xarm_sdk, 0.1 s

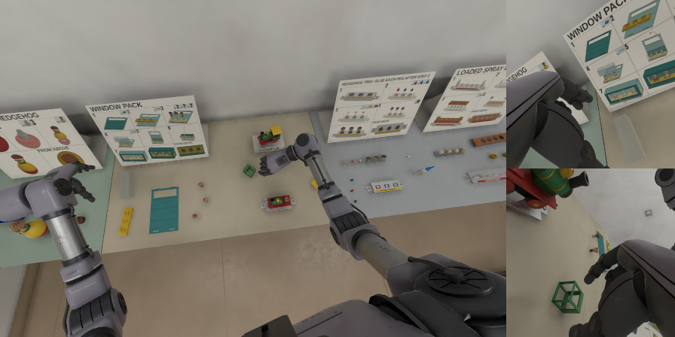R 496 -186 83, 50 37 -78, -46 88 12, 36, tips 15 11 125, 24 81 126, 5 43 74, -11 40 66, -27 38 59. L 592 425 250, 0 0 -100, -100 0 0, 96, tips 15 12 123, 26 -105 124, 5 -106 125, -16 -106 122, -40 -102 103. Base. Camera 212 -20 882, 34 -13 -93, -36 -93 0
right.set_servo_cartesian([495.5, -185.6, 83.0, 171.0, 37.7, -158.1])
right.set_gripper_position(320)
right.move_thumb(14.7, 11.2, 124.6)
right.move_index(23.6, 81.2, 126.1)
right.move_middle(5.0, 43.4, 74.0)
right.move_ring(-11.3, 40.1, 65.7)
right.move_little(-27.1, 37.9, 59.5)
left.set_servo_cartesian([592.3, 424.7, 250.0, 180.0, 0.1, -90.0])
left.set_gripper_position(850)
left.move_thumb(15.0, 12.0, 123.1)
left.move_index(25.9, -105.4, 124.4)
left.move_middle(5.0, -106.2, 125.3)
left.move_ring(-16.1, -106.3, 121.7)
left.move_little(-39.7, -102.0, 103.2)
base.move(0.0, 0.0, 0.0)

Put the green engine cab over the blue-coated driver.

right.set_servo_cartesian([518.9, -142.5, 78.5, 170.1, 41.7, -158.5])
right.set_gripper_position(323)
right.move_thumb(14.8, 10.6, 124.6)
right.move_index(23.7, 81.4, 126.1)
right.move_middle(5.0, 43.5, 73.4)
right.move_ring(-11.5, 40.0, 65.2)
left.set_servo_cartesian([592.5, 424.5, 250.0, 180.0, 0.0, -90.0])
left.move_thumb(15.0, 11.9, 123.1)
base.move(-0.1, -0.2, 0.0)
